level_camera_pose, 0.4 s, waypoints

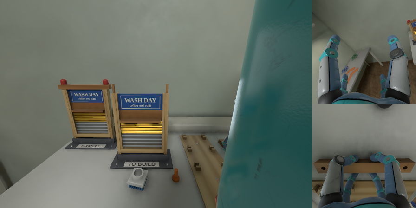R 326 315 344, 0 100 -1, -71 -1 -70, 42, tips 0 -27 123, 29 0 123, 0 28 123, -28 0 123. L -461 -210 -203, -55 8 83, 83 -8 55, 126, tips 0 73 123, 73 0 123, 0 -73 123, -73 0 123. Base. Head -54 16. Camera 323, 0 28 96, 100 0 0
R581579336500600499429499430042t500500500i500500500m500500500r500500500 L385447199445508583583492555126t500500500i500500500m500500500r500500500 B500500500 E500500

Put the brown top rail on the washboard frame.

R581578336500600499429499430028t500508498i492500499m500490497r511500497
